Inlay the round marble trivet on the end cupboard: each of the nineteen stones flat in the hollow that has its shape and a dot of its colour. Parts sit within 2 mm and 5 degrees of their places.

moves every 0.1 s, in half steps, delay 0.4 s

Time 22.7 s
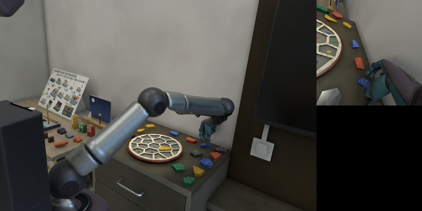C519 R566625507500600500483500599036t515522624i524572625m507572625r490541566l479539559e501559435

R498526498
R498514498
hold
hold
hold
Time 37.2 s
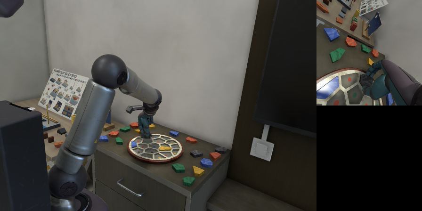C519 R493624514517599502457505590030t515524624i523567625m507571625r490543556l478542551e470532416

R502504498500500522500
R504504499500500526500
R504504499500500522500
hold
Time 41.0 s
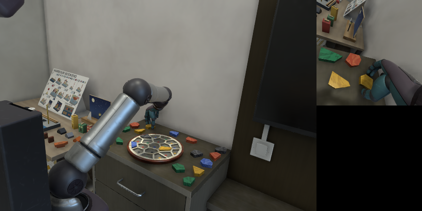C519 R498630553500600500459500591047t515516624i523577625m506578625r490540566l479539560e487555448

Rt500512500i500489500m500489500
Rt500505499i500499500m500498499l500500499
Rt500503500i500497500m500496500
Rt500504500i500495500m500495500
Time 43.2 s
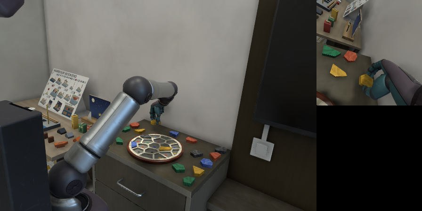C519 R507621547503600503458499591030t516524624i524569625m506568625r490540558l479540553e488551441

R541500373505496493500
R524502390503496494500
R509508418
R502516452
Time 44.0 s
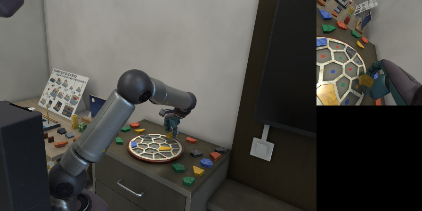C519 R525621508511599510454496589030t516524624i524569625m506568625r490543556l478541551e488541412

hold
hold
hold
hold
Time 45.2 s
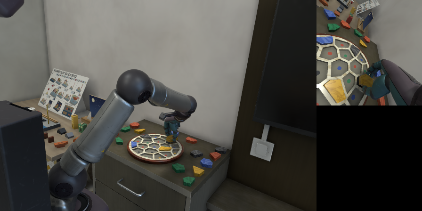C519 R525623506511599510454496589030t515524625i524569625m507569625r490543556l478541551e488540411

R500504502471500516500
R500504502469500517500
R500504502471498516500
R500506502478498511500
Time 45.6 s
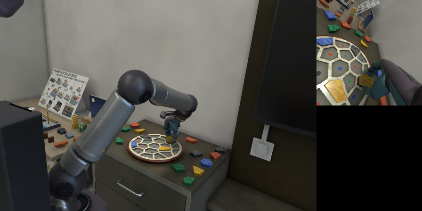C519 R525624506508600504454500589030t515524625i524569625m507569625r490543556l478541551e488541413

R498506502489500506500
R498504502
R500502502
R500502502506500499500
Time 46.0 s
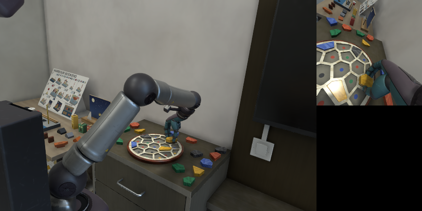C519 R525625506499599488453510588030t515524625i524569625m507569625r490543556l478541551e491545420

R500502500515500496500
R499504496523500496500
R497504493527500496500
R497504493521500497500t501516496i499494499m499494498
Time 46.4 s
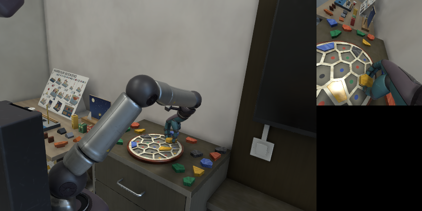C519 R525626506497599485453512587030t515524625i524569625m507569625r490543556l478541551e493546423

R499502496512500498500
hold
hold
hold
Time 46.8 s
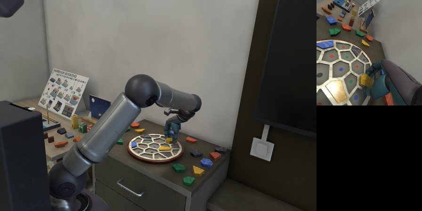C519 R525626506499600496453503588030t515523625i524568625m507568625r490543556l478541551e493545419

Rt501512497i500495499m500495498
R498498500t500504500i500498500m500498500
Rt500499500i500501500m500501500
R498494500t500497500i500504500m500503500
R498482498t500496500i500506500m500505500
R504466499t500492499i500509500m500510500r500500503l500499501
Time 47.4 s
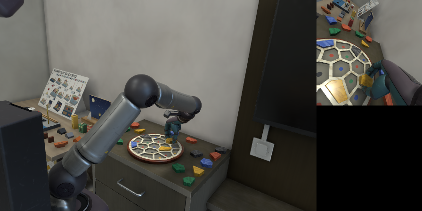C519 R525626506500600500453500588030t515523625i524568625m506568625r490543556l478541551e493545416

R535462498t500494500r500499504l501498505
R574466494500498500500t500497500r500498507l500499504
R608480481l500499503
R629490468r500501503l500500502
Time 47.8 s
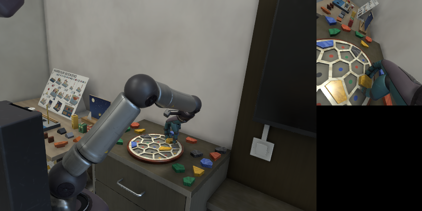C519 R525625506500600500453500588039t515519625i524573625m506572626r490543556l478541551e492544416

R635496455500498500500r500500502
R635498445r500500502l501500502
R632500439
R627502432500498500500r500499501l500500502
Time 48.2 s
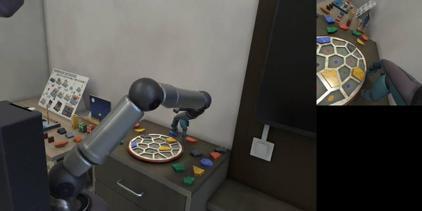C519 R537620505500600500452500588050t515514625i524579625m506579626r490541563l478539556e496547417

R611508429
R590516432
R560526445
R531530460
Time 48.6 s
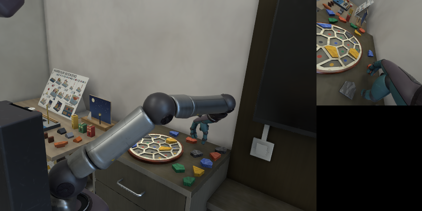C519 R559620496500600500452500588050t515515625i524579625m506579626r490541565l479539558e506558419

R512524478
hold
R499502496500500498500
hold
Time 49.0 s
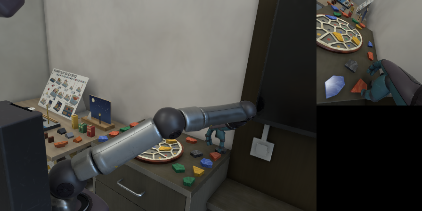C519 R573623486499600500451499587050t515514625i524579625m506579626r490540566l478539559e514570419

hold
hold
R498514500500498500500
R498528500
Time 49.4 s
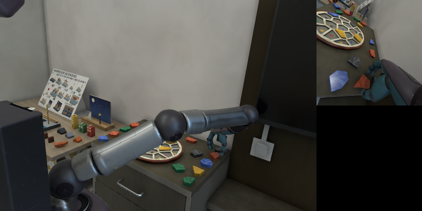C519 R574625484500600500451500587050t515514625i524579625m506579626r490540566l478539559e515571418

R498534500500496500500
R496526499
R496514499
hold
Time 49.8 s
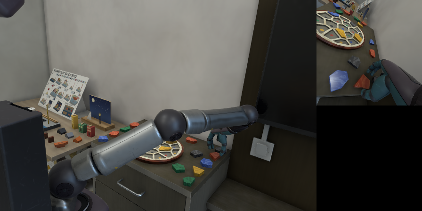C519 R574626484500600500451500587050t515514625i524579625m506579626r490540566l478539559e515570418

hold
hold
hold
hold
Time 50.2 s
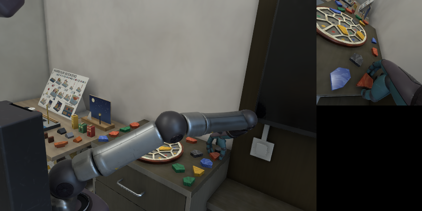C519 R574631484500600500449500586050t515514625i524579625m506579626r490540566l478539559e516572418

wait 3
Rt500511500i500489500m500489500
R496498499t500505499i500498500m500497499l501500500
Rt500504500i500497500m500496500
Rt500502500i500498500m500498500
Rt500507499i500495499m500495499r500500499l500500499
R498498500t501509498i499495499m500495498r500500497l500500497
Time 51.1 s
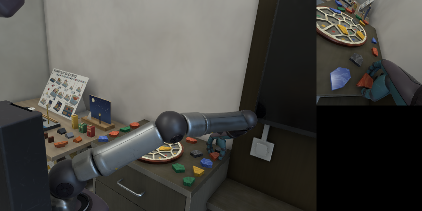C519 R574631484500600500449500586039t515520625i524573626m506573626r490540566l478539559e516572418

R498492500t501506498i499496499m500498499
R498480500t501506499r500500497l500500498
R491464503500508500500t501508499i500495500m500498500r500500497l501501498
R485448506502518500500i500494499m500497499l501501498
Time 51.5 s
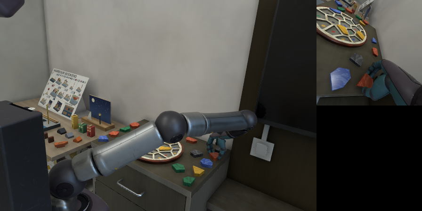C519 R574631484500600500449500586035t515522624i524573625m506570625r490540565l479540558e516572418

R468444507504536501500t501510498i500493499m500496499r500500497l500501498
R446452505506554501500t501511498i499492499m500495499l500500498
R427468502506570503500t501513497i499492498r500501497l500500498
R414482496508580503500t501514497l500501498
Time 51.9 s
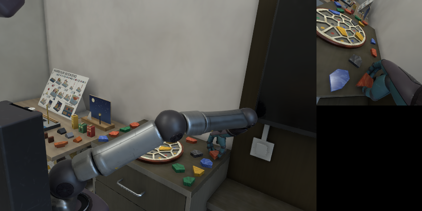C519 R574628485500600500451500587034t515523624i524573626m506570625r490540561l479540555e515571418

R408494491507584505500i499491498m500494498
R407498487507584505500t501514497r499501499l500501499
R404500482507584507500
R402500480507584507500
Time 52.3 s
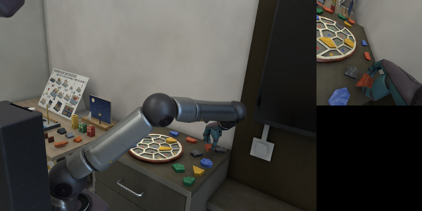C519 R565621486499600503479497598033t515523624i524572625m506569625r491541558l479541553e506556411

R400500478507584509500r500501499
R400500478505584509500
R403500476505580509500
R409498475505574509500
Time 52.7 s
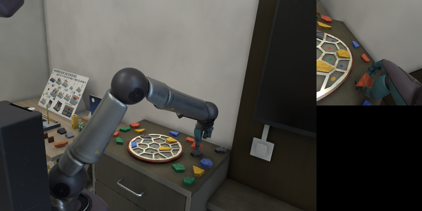C519 R551620485498600508526493596033t515523624i524572625m506569625r490541557l478542551e485538405

R415498476505566509500
R421498473505560509500
R428500472505552509500
R447508477503538507500
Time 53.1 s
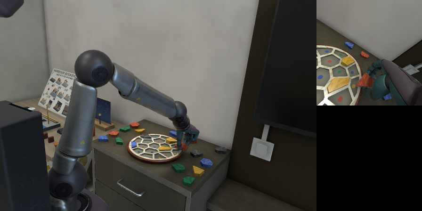C519 R535621481498599511567493574033t515523624i524572625m506569625r490542556l478542551e461529406

R470516485
R491518494
R498512498
hold
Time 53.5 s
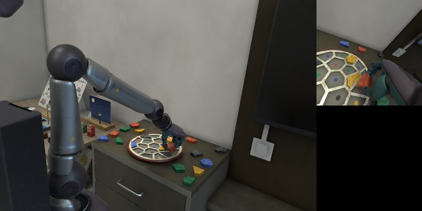C519 R522621477497599515588495548033t515523624i524572625m506569625r490542556l478542551e444526405

hold
hold
hold
Rt502515497r500501500
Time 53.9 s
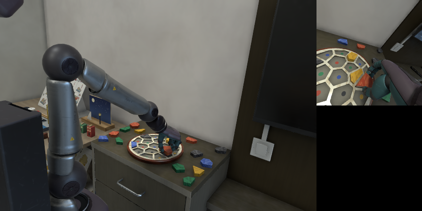C519 R519623476497599515590496543033t515523624i524572625m506569625r490542556l478542551e442526404

R502500498
R504500499
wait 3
R500504498502502500500
R502508500502504500500
R502510500
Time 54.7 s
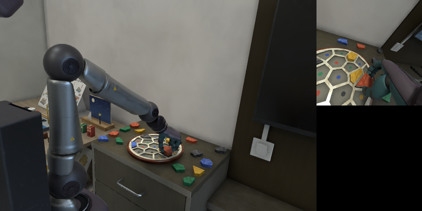C519 R520623476497599515590496543033t515523624i524572625m506569625r490543556l478542551e443526404

R502510500
R501508496
R499504494
R497502493496500499500
R497502493490500498500
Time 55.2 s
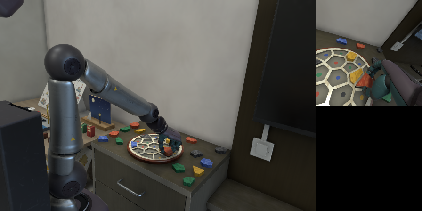C519 R520624476497599516591496541033t515523624i524572625m506569625r490543556l478542551e443526405

R498504498484500497500
R498506500482500497500
R500504500486500498500
hold
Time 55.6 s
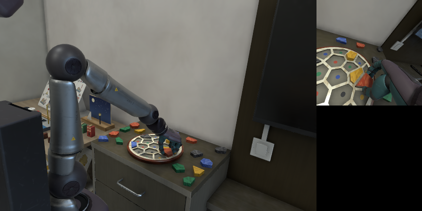C519 R520626476497599515591496541033t515523624i524572625m506569625r490543556l478542551e444526405

hold
hold
hold
Rt501507499i499495499m500497499
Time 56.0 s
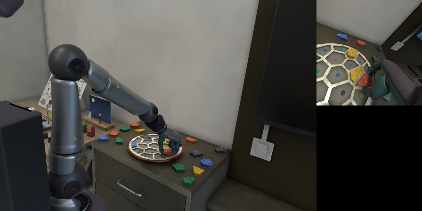C519 R520626476498600507591499541033t515523624i524572625m507570625r490543556l478542551e445526406

R499498496t499500500i500499500m500499500
R499496496t500498500i500502500m500502500
R500492498t500496500i500504500m500504500
R507482509t500489500i500510500m500511500r500499502l500499501
R520472528t500483500i500515500m500517500r500498504l500500503
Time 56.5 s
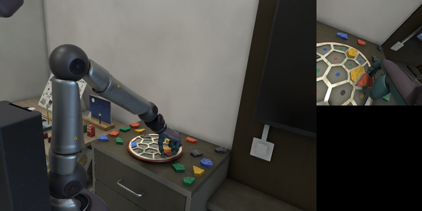C519 R520626476499600506591499542033t516523624i524573625m507570625r490543556l478542551e445526406

R543468562t500487500i500511500r500499503l500499504
R562474593r500499506
R577478622498502500500l501497504
R583484635r500499505l501498503
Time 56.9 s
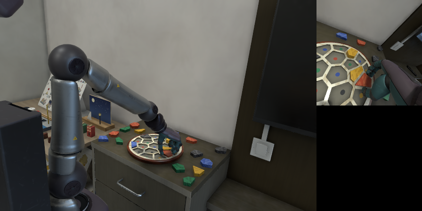C519 R520625476499600506591499541044t515518624i524578626m507575625r490543557l478542551e445526406

R582486643498504498500r500500502l501499503
R574488644498504498500r500500502
R552492640496506497500
R522496623494506497500l500500501
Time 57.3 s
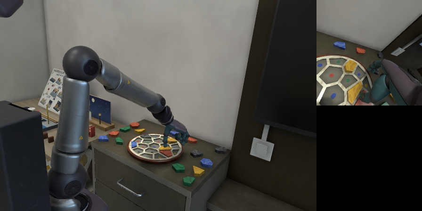C519 R529621489498600505591499541069t515505624i524589626m507589625r490541563l478540556e454528413

R471504556494506497500
R426508480
R407510422498504498500
R412512405
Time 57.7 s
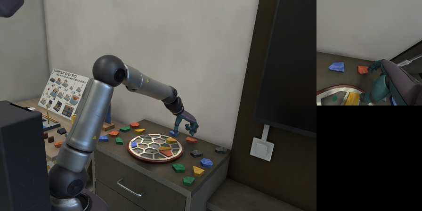C519 R541619512499600503592500539069t515505624i524589626m507589625r490540566l479539559e468535430

R439522425
R463528453
R484524477
hold
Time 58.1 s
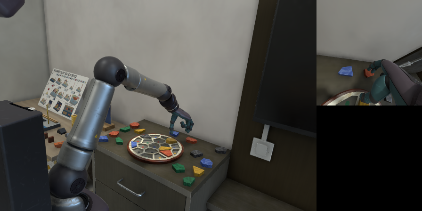C519 R533620515500600501593500537069t515505624i524589626m507589625r490540566l479539560e464535433

hold
hold
hold
R502498498
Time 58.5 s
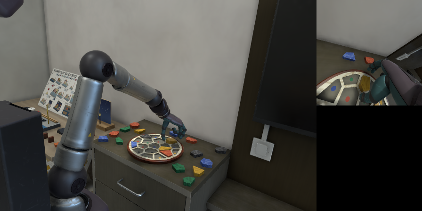C519 R525624506500600500593499536069t515505624i524589626m507589625r490540566l479539560e458531427

R506498501
R510498502
R512498502
R512500502
R510498502
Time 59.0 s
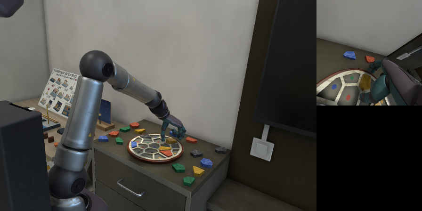C519 R525625505500600500593500536069t515505624i524589626m507589625r490540566l479539560e458531427

R508494501
R504486499
R502472498
R500464498
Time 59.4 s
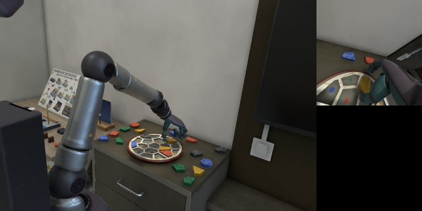C519 R527625506500600500593500536069t515505624i524589626m507589625r490540566l479539560e459532427

R500468498
hold
hold
hold
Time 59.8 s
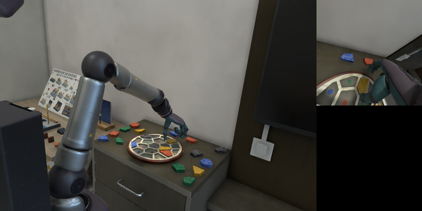C519 R528622506500600500593500536069t515505624i524589626m507589625r490540566l479539560e459532427

hold
R502482500t500505500i500495500m500495501
R507470507i500490500
R533470534500496500500i500496500m500495500
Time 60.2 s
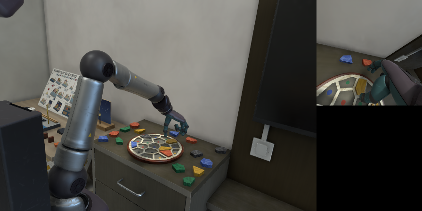C519 R528619506500600500593500536069t515505624i524589626m507589625r490540566l479539560e458531426

R564482557500490500500t500504500i500496500m500495500
R603494564500478500500t500504500m500496500e588540545
R627498543500462500500t500504500
R631498489500446500500i499498500m500498500r500500499
R618498434502434500500t500507499i499495499m500496499r500500498l500500498
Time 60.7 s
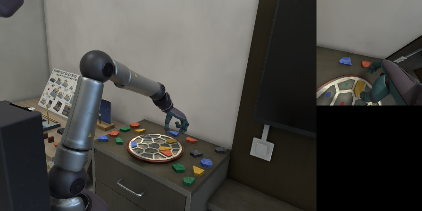C519 R529616508500600500593500536059t515509624i524582626m507584626r490540566l479539560e459531426

R588498385502432500500t500502500i500498500m500498500r500500499l500501500
R554496357504436499500t500499500i500501500m500501500r500500501l500500501
R522496343502444498500l500500501
R498496338502450498500t500499500e503492357
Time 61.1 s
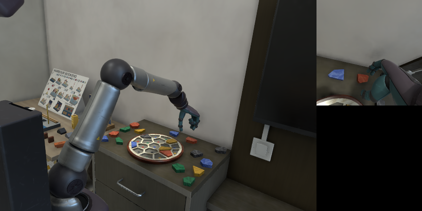C519 R547615516500600499585501552052t515513624i524580626m507580626r490540566l479539560e474538431

R482498339500456500500e486490366
R470498339500462500500e470490373
R461502342500466500500e456490387
R453510342500470502500
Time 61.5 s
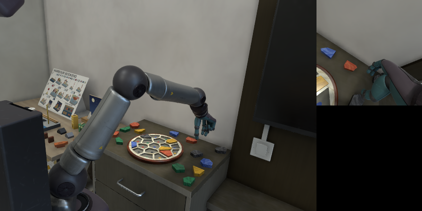C519 R558615496500600500562500579049t515515624i523578625m507579625r490540566l479539560e484538412

R446520347500474502500
R441528352500478502500
R439536368500484502500e432484454
R441540389500488502500e433478487
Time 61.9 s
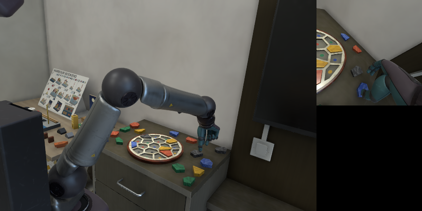C519 R555615470501600500542500591050t515514624i523579625m507579625r490540566l479539560e481537391

R449538417e447478512
R463534443e464484520
R479522468e481490515
hold
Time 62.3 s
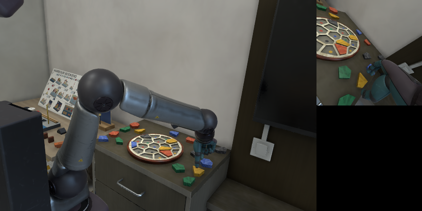C519 R547619446501600500530499595050t515514624i523579625m507579625r490540566l479539560e471535378

R495504495
hold
hold
hold
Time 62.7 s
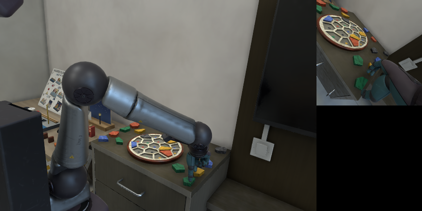C519 R540625435500600500527500596050t515514624i523579625m507579625r490540566l479539560e463532380

hold
R500514500e508502503
R500528500e515502507
R498534500500498500500e517502509
R498528500e515502509
R498516500
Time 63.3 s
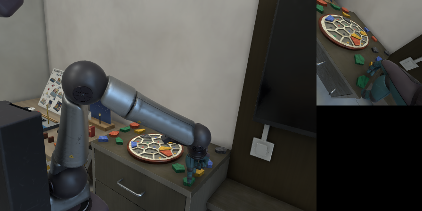C519 R540625435500600500527500596050t515514624i523579625m507579625r490540566l479539560e463532380

hold
hold
hold
hold
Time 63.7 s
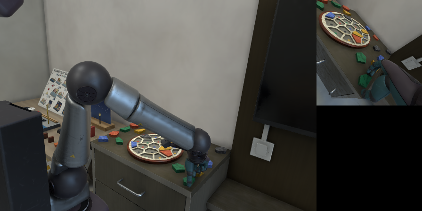C519 R540630435500600500527500596050t515514624i523579625m507579625r490540566l479539560e465532381

hold
hold
R498500502
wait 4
Rt500510500i500490500m500490500
Rt500505500i500498500m500498500r500500499
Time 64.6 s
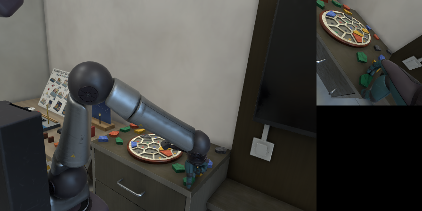C519 R540631435500600500526500596050t515514624i523579625m507579625r490540566l479539560e466532382

Rt500503500i500497500m500496500r499500500
Ri500499500
Rt500505499i500495499m500495499r500500499l500500499
Rt500511498i500493499m499494498r500500497l501500497
Rt501514497i499493499m499493498
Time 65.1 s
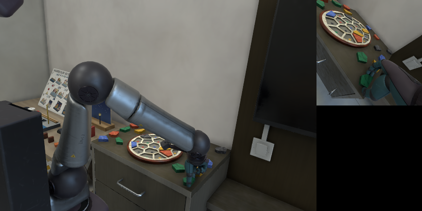C519 R540631435500600500526500596039t515520624i523573626m507574626r490540566l479539560e466532382

Rr500500497l501501497
R500492500t501513498i499493499m500493499r500500497
R498482500l500500498
R508472511m500493498r500500497l500500498e490492525
